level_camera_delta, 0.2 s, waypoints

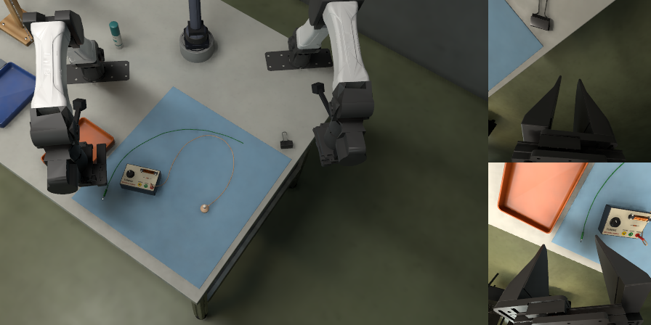R -319 1071 510, 2 100 4, 99 -2 13, 75. L 259 1074 579, -1 100 0, 99 1 16, 26. Camera 1181, 5 90 43, 100 -6 0

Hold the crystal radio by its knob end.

R500505505498492497500 L469497495499492504500
